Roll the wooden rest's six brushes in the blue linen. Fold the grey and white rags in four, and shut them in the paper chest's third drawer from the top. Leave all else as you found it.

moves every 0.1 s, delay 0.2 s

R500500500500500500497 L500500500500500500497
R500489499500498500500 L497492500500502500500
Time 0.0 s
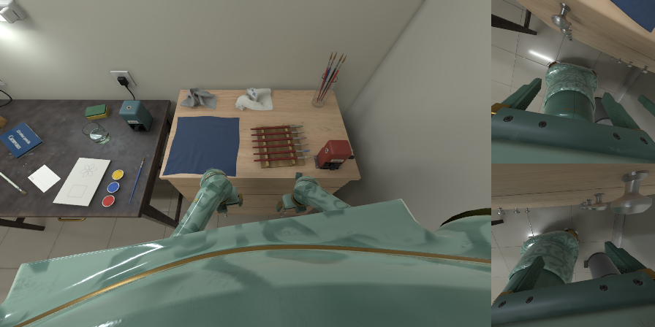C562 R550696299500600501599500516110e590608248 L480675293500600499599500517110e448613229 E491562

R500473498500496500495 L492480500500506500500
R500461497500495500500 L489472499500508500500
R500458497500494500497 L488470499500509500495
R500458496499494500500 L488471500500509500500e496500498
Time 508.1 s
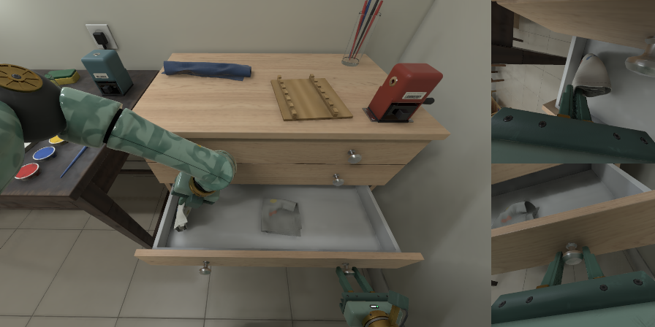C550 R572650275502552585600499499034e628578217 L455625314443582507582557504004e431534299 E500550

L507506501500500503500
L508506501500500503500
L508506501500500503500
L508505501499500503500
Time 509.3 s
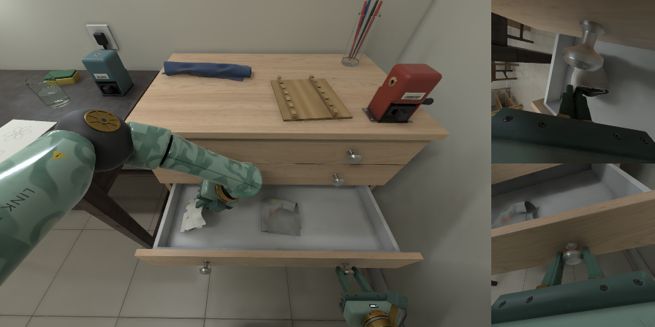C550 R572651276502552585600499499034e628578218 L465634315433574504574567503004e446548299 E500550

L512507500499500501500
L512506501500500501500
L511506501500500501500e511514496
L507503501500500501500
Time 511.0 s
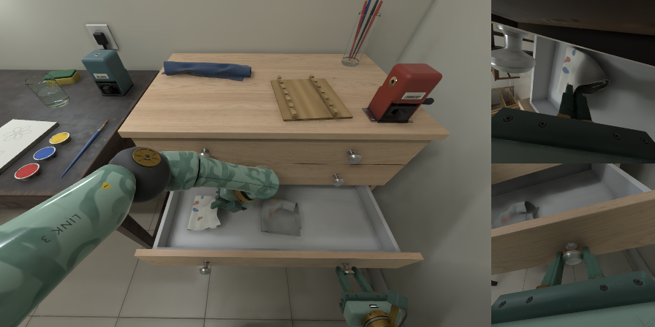C550 R572651276502552585600499499034e628578217 L474643318430572502572570501004e457562294 E500550

L501503494500500501500
L501503494500500501500
L501504495e501507497
L501504495500500501500e499509497
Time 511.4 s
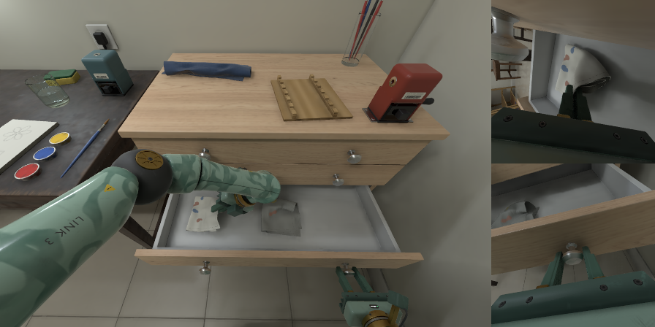C550 R572651276502552585600499499034e628578217 L474644316430571502571570501004e458563294 E500550

L501504495e500509497
L502504494e501507497
L502503495500500501500
L502503495
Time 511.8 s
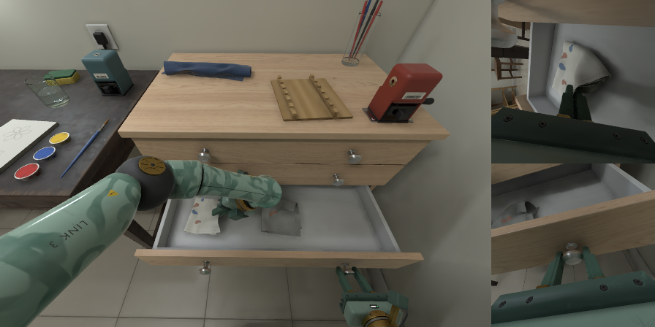C550 R572650275502552585600499499034e628578217 L475646314429570502570571500004e458566292 E500550

L501503496
L501503497
L501502498
L502502498
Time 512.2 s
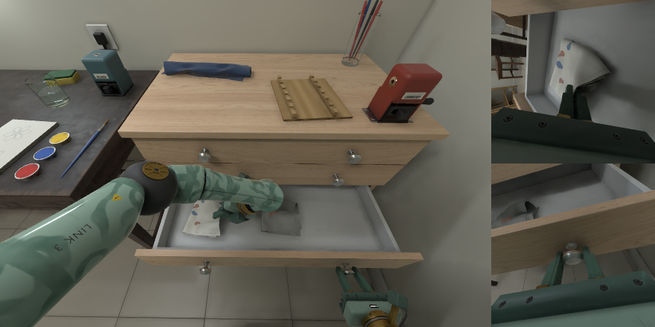C550 R572651276502552585600499499034e628578217 L476648312428569502569572500004e459568291 E500550

L501502497
L501502498
hold
hold
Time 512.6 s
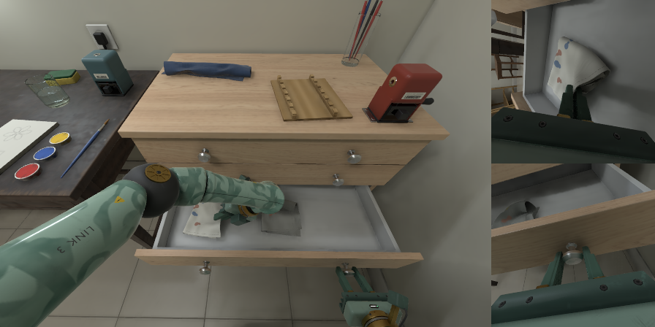C550 R572651276501552585600499499034e628578217 L476649311428569502569572500004e460569291 E500550

hold
L499498499500500500510
L498498499500500500507
L497498500
L498498500500500500506
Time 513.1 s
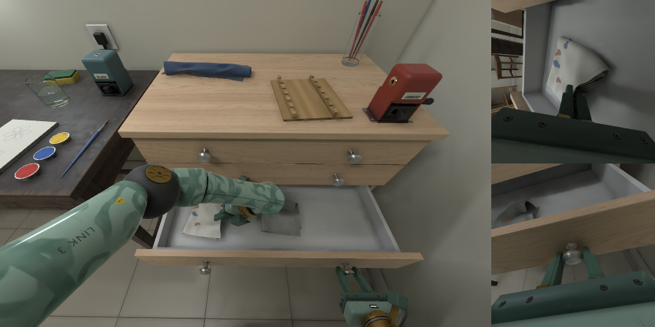C550 R572651276501552585600499499034e628578217 L476649311428570502570572500009e460569291 E500550

L498498500
L498498500501500500507
L498498500
L499498499500500500500
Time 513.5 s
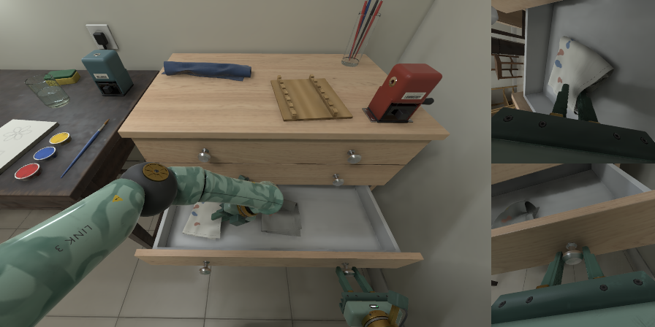C550 R572651276501552585600499499034e628578217 L476649311428570502570572500017e459568291 E500550

L503498499
L506498500500500499500
L509499500500500498500
L509499500500500498500
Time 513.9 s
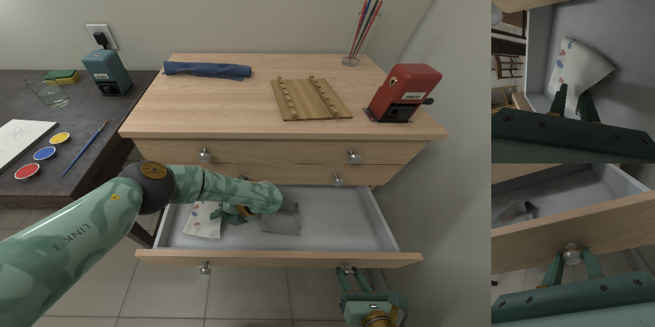C550 R572651275502552585600499499034e628578217 L475648311428570502570572501022e459568292 E500550

L509499499500500498500
L508498499
L508497500500500498500
L508497500500500497500
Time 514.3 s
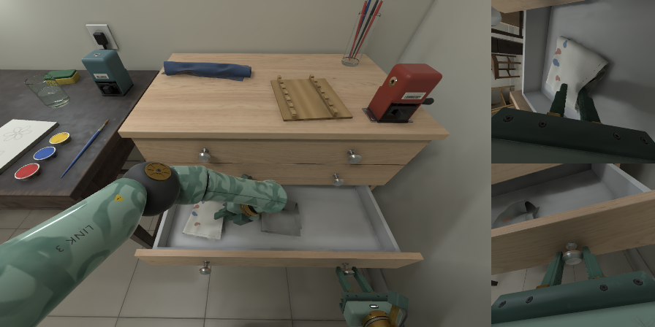C550 R572651275501552585600499499034e628578217 L479648311430571502571570501022e460568291 E500550

L508496500500500497500
L508496499500500497500
L508496499500500496500
L507496499500500496500
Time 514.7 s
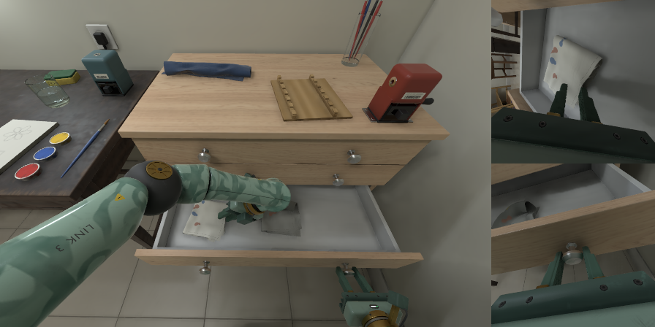C550 R572651275501552585600499499034e628578217 L482647311432574502574568501022e461567291 E500550

L504490499501500493500
L502484498502501490500
L501480498502500488500
L501480497502500488500
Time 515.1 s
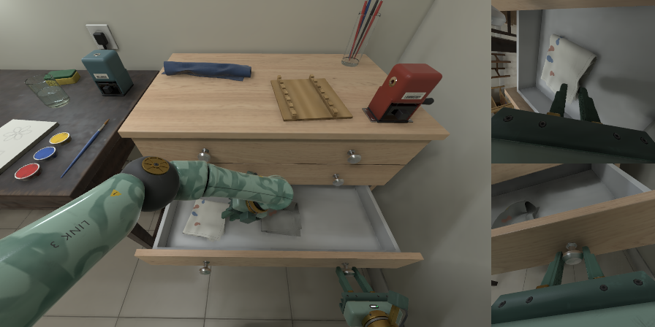C550 R572651275502552585600499499034e628578217 L485644311438578502578562501022e459565293 E500550

L501480498502500488500
L500479498502501488504
L496479497502501488500
L492478497502501486505
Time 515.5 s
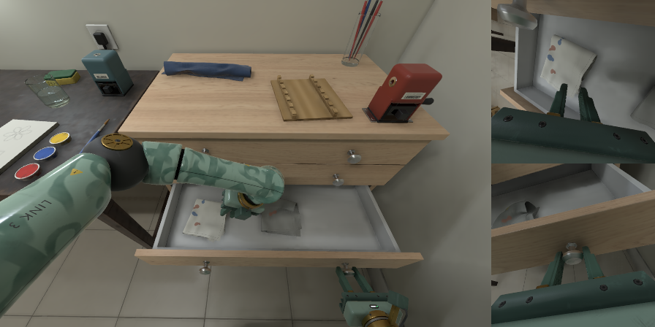C550 R572651275501552585600499499034e628578217 L486636310453588506588547502022e447557297 E500550

L489477496502501485500
L489476496502501485505
L490476496502502486500
L490476497502502486504e457497489
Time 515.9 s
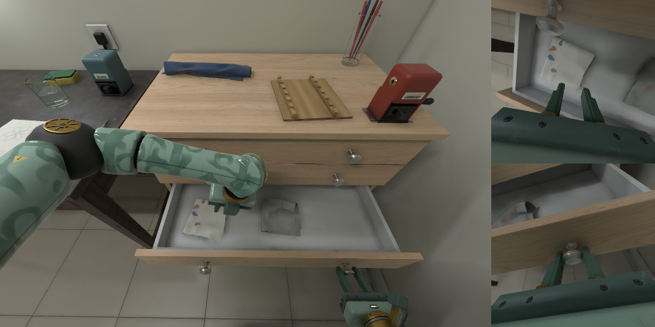C550 R572651275501552585600499499034e628578217 L483627309471595509596529502031e431551298 E500550

L489476497502501486500
L490478496502501486500
L494485497501501491500
hold
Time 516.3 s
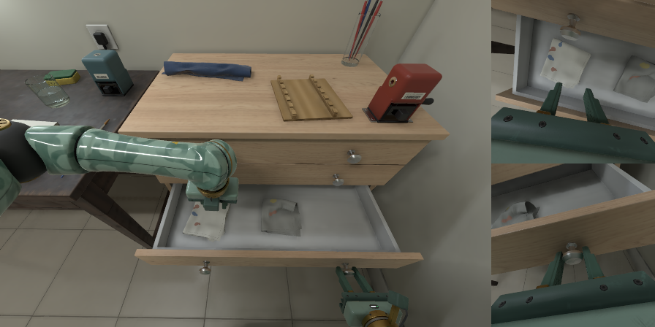C550 R572651276501552585600499499034e628578217 L479617308492599513600508500040e412549294 E500550

hold
L500500500
L501500500500501500500
R500500498 L509502499501507500500
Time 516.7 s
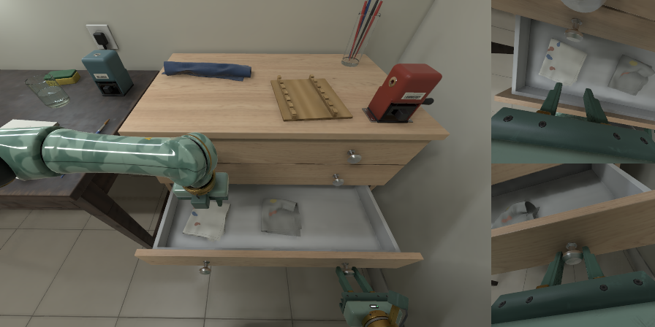C550 R572651275501552585600499499034e628578217 L477613307500599514600500499040e406549291 E500550

R500500497 L517504498502513499497
R500500496 L522505498502516498500
R500500494 L522504499503517498500
R500500493 L523504498503517498500
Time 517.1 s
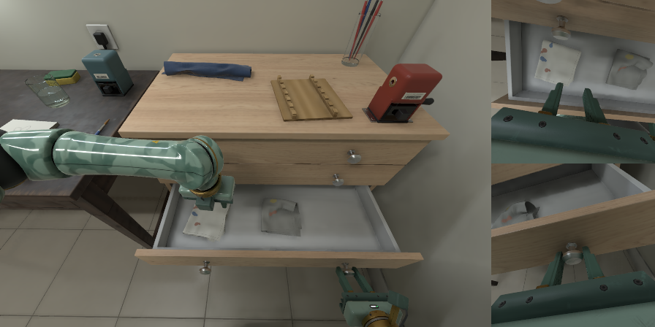C550 R572651275501552585600499499034e628578217 L482614307503599515599499487037e408550292 E500550

R500500492 L523504497503517498497
R500500491 L522504498503517498500
R500500491 L522505498503517498500
R500500491 L522504498503517498500
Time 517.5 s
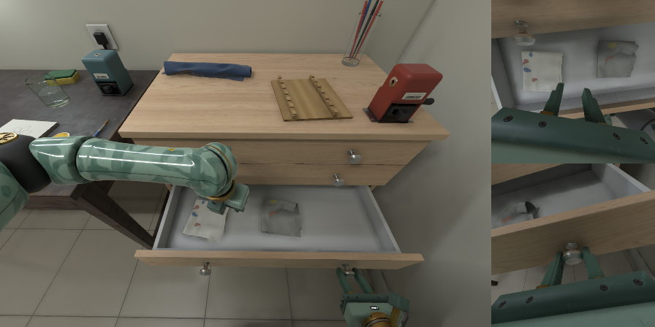C550 R572651275501552585600499499034e628578217 L492616306510598518593497463034e414555293 E500550

R500500491 L523504497502517499500
R500500491 L522504497502516499500
R500500490 L522504497503516498496
R500500490 L522504497503517498500
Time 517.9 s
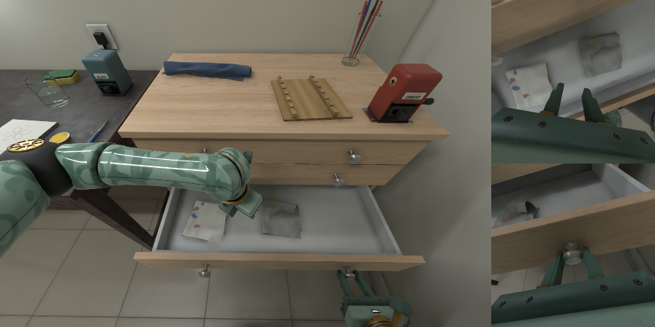C550 R572651273501552586600499499034e628578216 L501619306516597517581497441034e419559294 E500550

R500500491 L522505497503517498500
R500500492 L523509498503518498500
R500500491 L523513498503519498496
R500500491 L524515498503519498500
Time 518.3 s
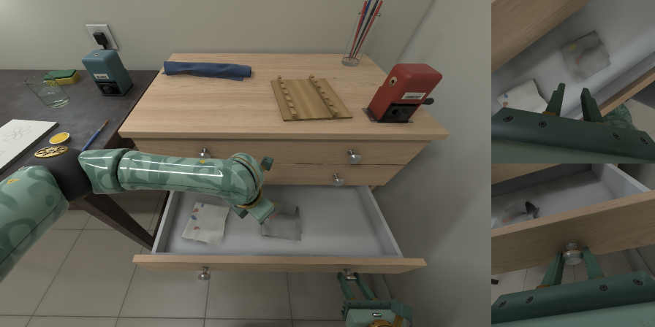C550 R572651272501552586600499499034e628578216 L510621305523596516564498423030e425563294 E500550

R500500491 L524515498503519498500
R500500491 L524516498503519498500
R500500491 L523515498503519498496
R500500491 L523515498503519497500
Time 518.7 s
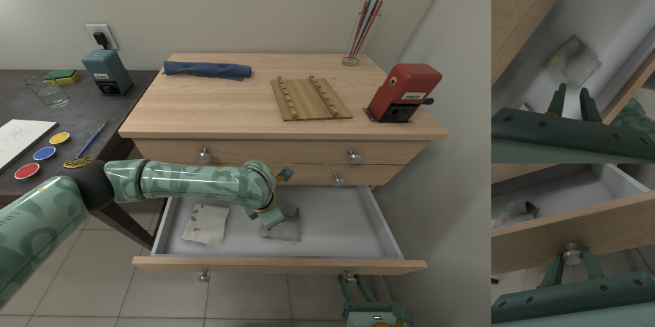C550 R572651270501552586600499499034e628578215 L522629304530595512537500407026e433570293 E500550

R500500491 L523515498503519497500
R500500491 L523516498503519498500
R500500491 L523515497503518498500
R500500492 L517514498503512499500
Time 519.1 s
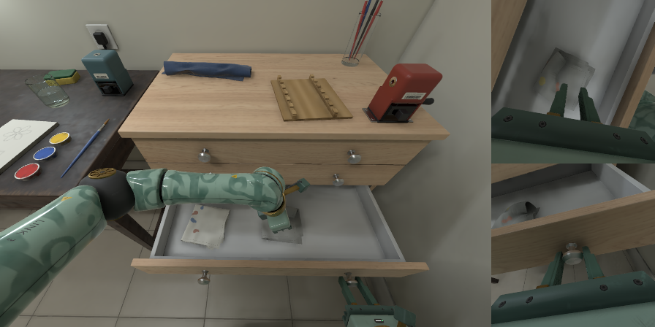C550 R572651269501552586600499499034e628577215 L530635304536593507513503401022e439573291 E500550

L509513499502505499497
L505513499500501500497
L505513499
L505513499
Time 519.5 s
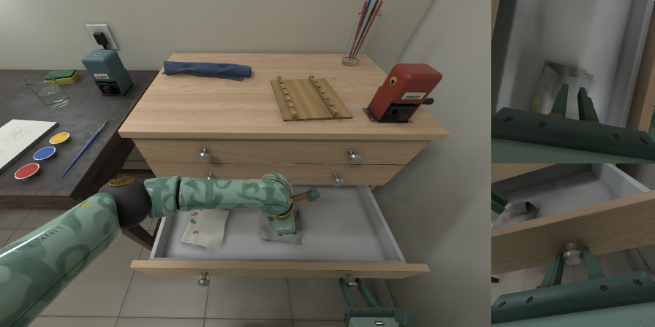C550 R572651269502552586600499499034e628577214 L536641303538593504499505400019e445577289 E500550

L505511499
L503506499
L501502499
hold
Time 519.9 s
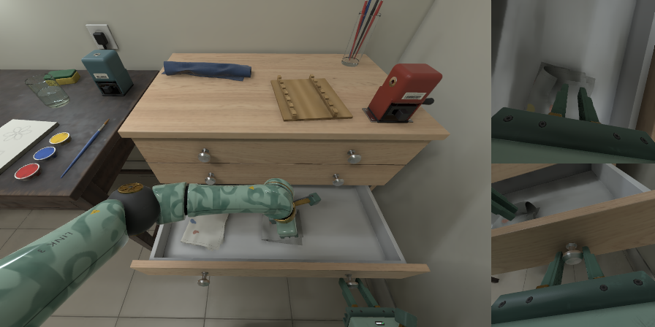C550 R572651268502552586600499499034e628577214 L539647303537593504499505400019e449580287 E500550

L500499500
L500499500
L500502500
L500506499
L500508499
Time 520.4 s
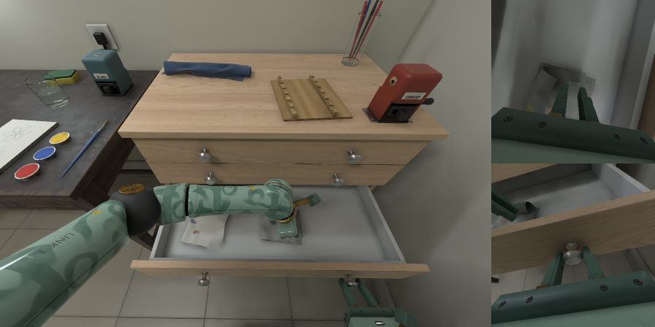C550 R572651269502552586600499499034e628577214 L539647303537593504499505400019e449580287 E500550

L500507500
hold
hold
hold
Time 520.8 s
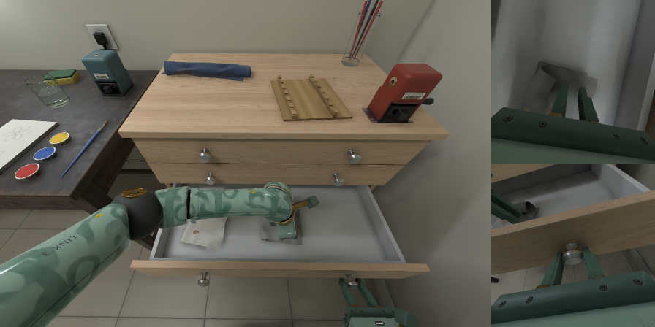C550 R572651269502552586600499499034e628577214 L539650303537593504499505400019e450582286 E500550

L500499499
hold
L500499498
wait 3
L500500500
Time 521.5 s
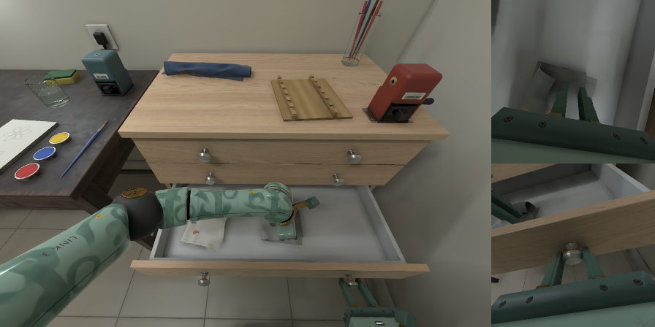C550 R572651269502552586600499499034e628577214 L539650303537593504499505400019e450582286 E500550

L500501500
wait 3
L500500499
L500501499
hold
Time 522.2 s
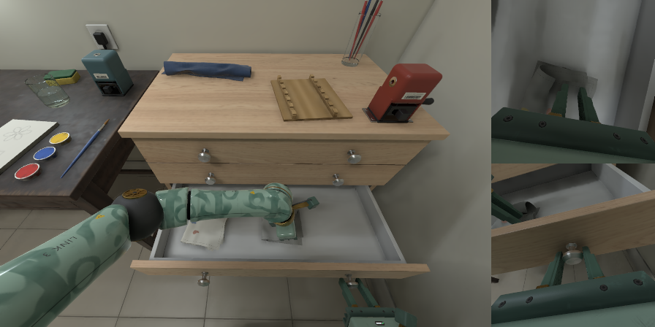C550 R572651269502552586600499499034e628577214 L539651303537593504499505400019e450582285 E500550

hold
hold
L500500500
L500501500
hold
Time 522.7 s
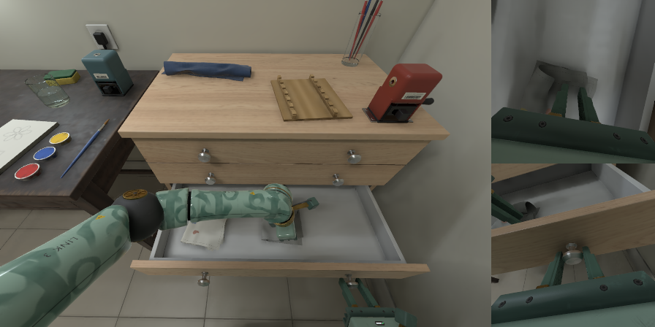C550 R572651269502552586600499499034e628577214 L539651303537593504499505400019e450582285 E500550

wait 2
L500500499
L500501499
hold
L500500500
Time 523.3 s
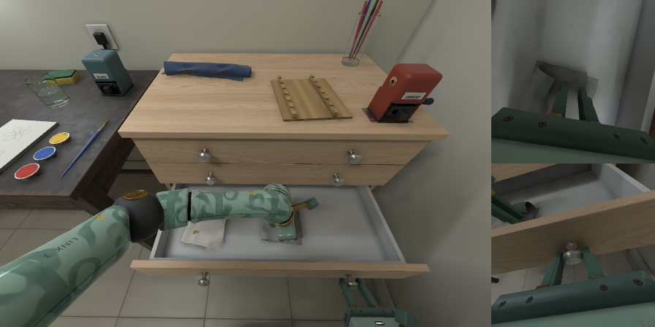C550 R572651269502552586600499499034e628577214 L539652303537593504499505400019e450583285 E500550

hold
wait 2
L500500499
hold
L500500500
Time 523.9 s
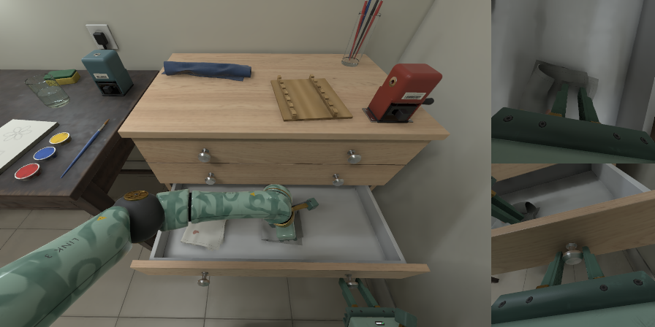C550 R572651269502552586600499499034e628577214 L539653303537593504499505400019e450583285 E500550

L500500500
hold
hold
hold
L500500499
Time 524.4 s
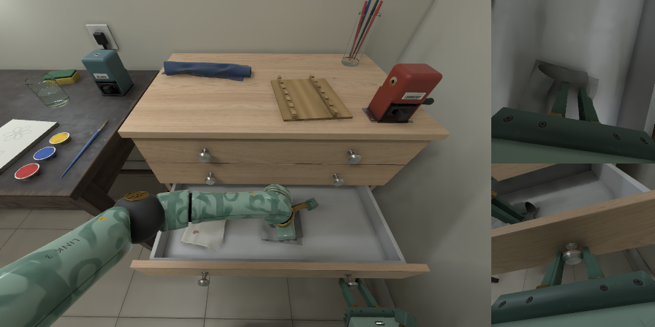C550 R572651269502552586600499499034e628577214 L539653303537593504499505400019e450583285 E500550

L500500500501500500508
L500500501
L500499503500500500508
L500499504
L500499504500500500507
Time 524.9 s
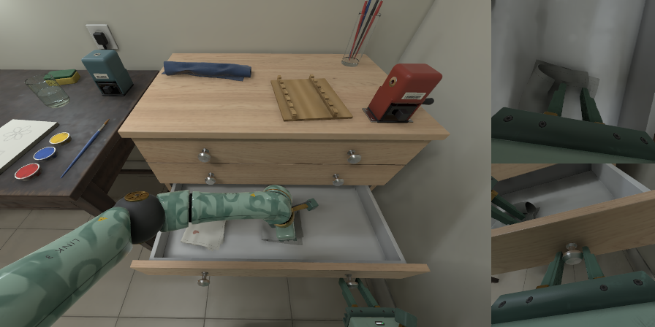C550 R572651269502552586600499499034e628577214 L539653303537593505499505400034e450583285 E500550

L500499504
L500499504500500500508
L499499504
L499499504500500500507
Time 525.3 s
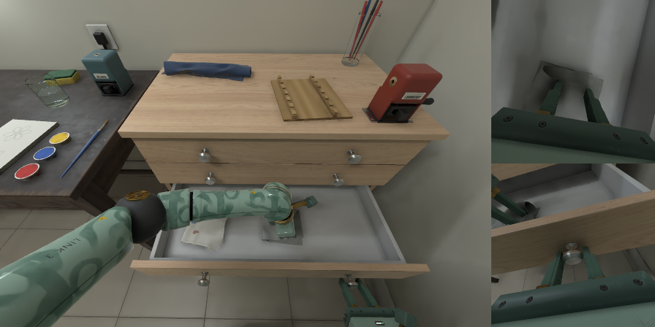C550 R572651269502552586600499499034e628577214 L539653305537593504499505400049e451583285 E500550

L500499504
L500499504501500500507
L500499504
L500499504500500500507
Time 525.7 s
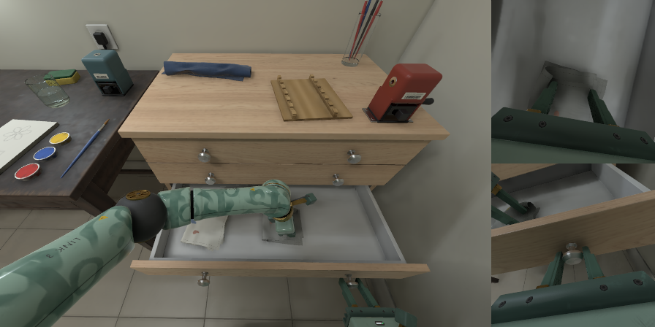C550 R572651268502552586600499499034e628577214 L539653307537593504499505400063e451582285 E500550

L500499504
L500499504500499500507
L500498503
L500498503500500500508
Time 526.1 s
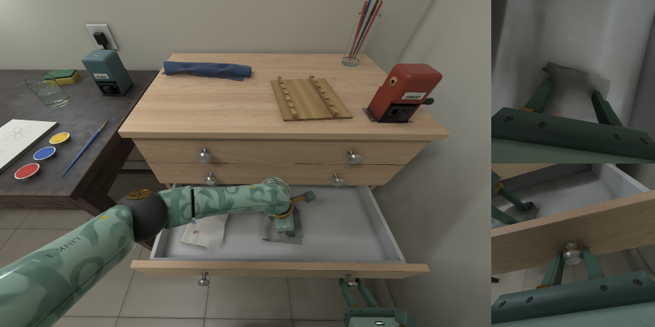C550 R572651269502552586600499499034e628577214 L539653309537593504499505400077e452582285 E500550

L500499504
L501499504
L500499502
hold
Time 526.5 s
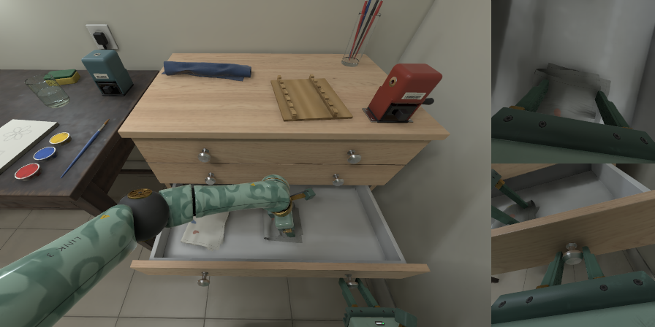C550 R572651268502552586600499499034e628577214 L539653311537593504499505400085e453582285 E500550

hold
hold
L500495499
L499491499
L498489500
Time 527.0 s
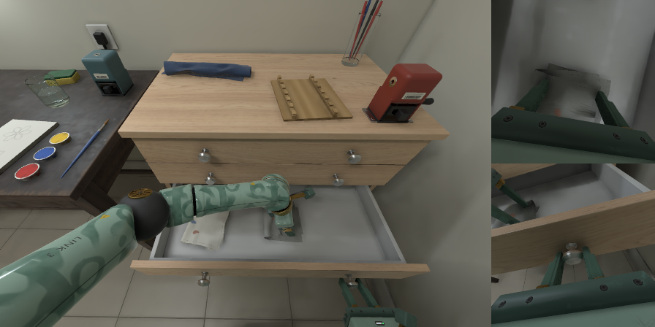C550 R572651268502552586600499499034e628577214 L539653311537593504499505400085e453582285 E500550

L498490500
L499489499
L497488499
L493481497
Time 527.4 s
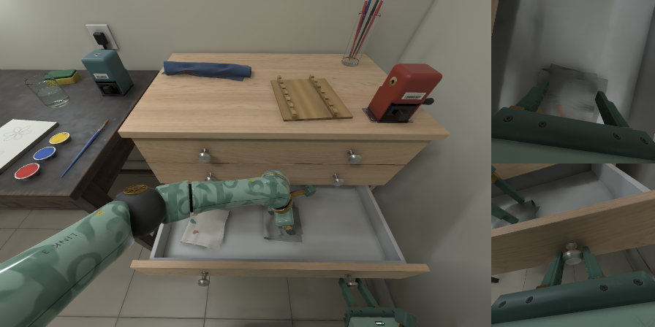C550 R572651268502552586600499499034e628577214 L538649311537593504499505400085e451580286 E500550

L489474495
L486470494
L485470493
L486470493
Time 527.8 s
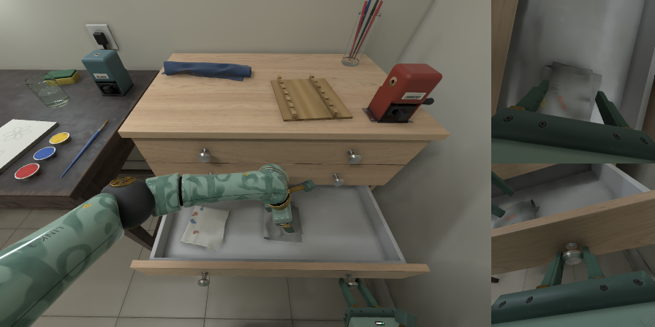C550 R572651268502552586600499499034e628577214 L535640310537593504499505400085e446577289 E500550

L485471493500500500500e480483509
L481476493501500499500
L476482493502500499500
L474485493503500499500
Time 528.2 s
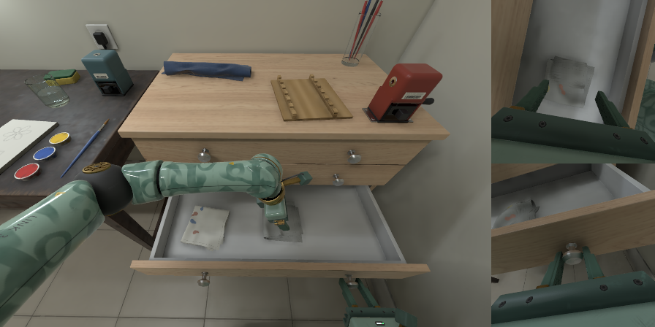C550 R572650268501552586600499499034e628577214 L528628307538592505500506400085e438571292 E500550

L474485492502501499500
L474485492502501499500
L474486493503500499500
L474486493503500499500
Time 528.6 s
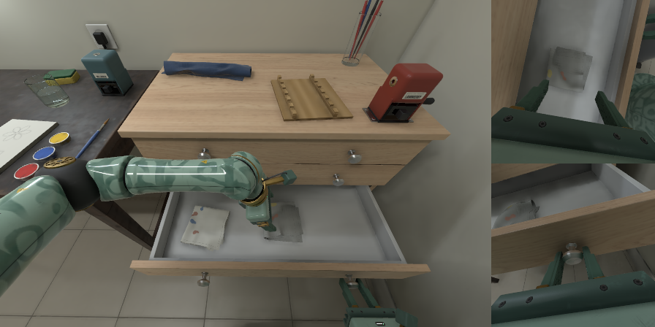C550 R572650268501552586600499499034e628577214 L518621305540591508499509400085e426567293 E500550

L474485493502500499500
L474485493502500499500
L475486492503500499500
L475486492503501499500
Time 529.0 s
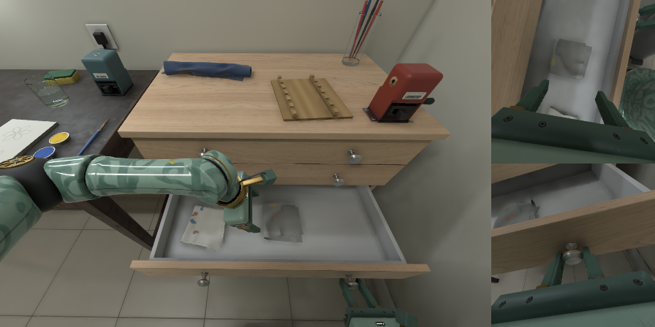C550 R572650268501551586600499499034e628577214 L507615302541590512500513401085e413564290 E500550

L476486493502501499500
L484491496
hold
hold
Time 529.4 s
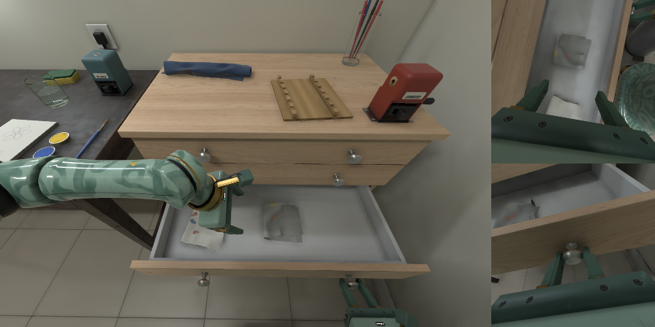C550 R572650268501551586600499499034e628577214 L496610299543589515499517402085e402561286 E500550

hold
R500500499 L500499499
R500500503
R500500507
R500500511
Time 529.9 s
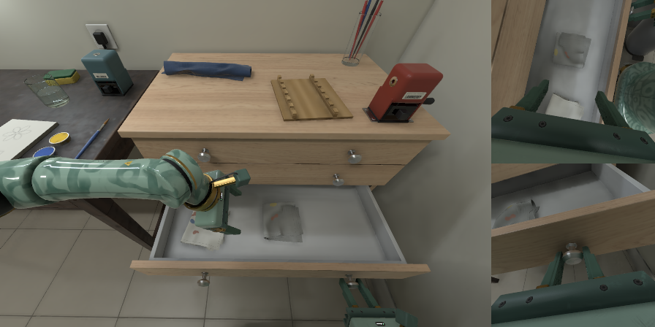C550 R572650268501552586600499499034e628577214 L496610299543589515499517401085e400560285 E500550

R501500514
R501500516
R500500519
R500500524
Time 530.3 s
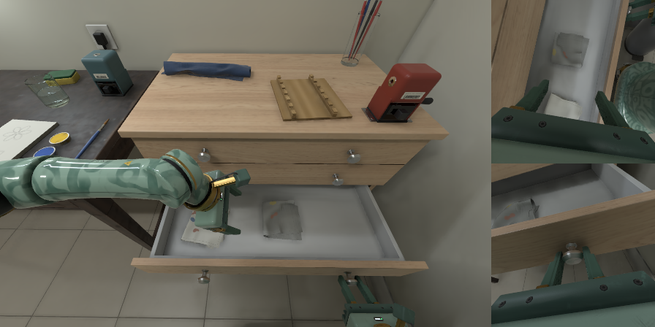C550 R572650271501553585600499499034e628577215 L496610299543589515499517401085e400560286 E500550

R500500526
R500500526e499503512
R500500525e498503513
R500500525
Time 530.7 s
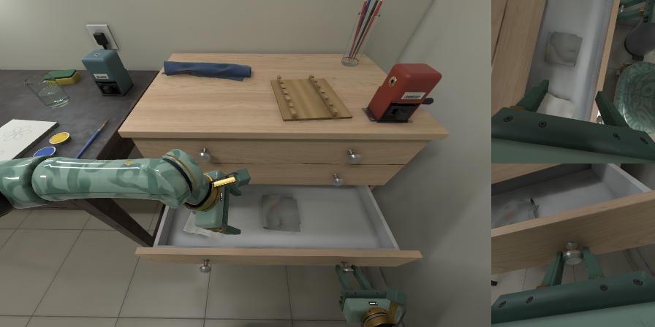C550 R572650278502553585600499499034e628578218 L496610299543589515499517401085e400560286 E500550

R500500525
R500500525
R500500526
R500500526
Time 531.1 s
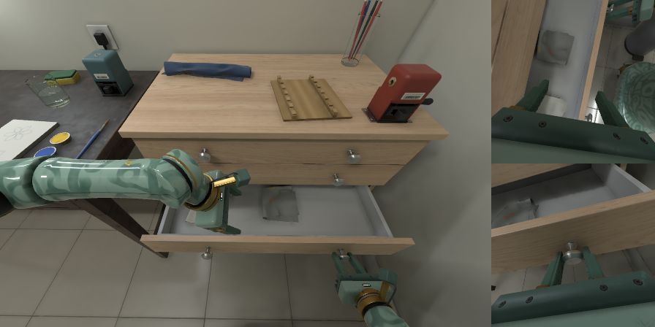C550 R573651286502553585600499499034e628579222 L496610299543589515499517401085e400560286 E500550

R499500525
R499500525
R499500525
R499500525
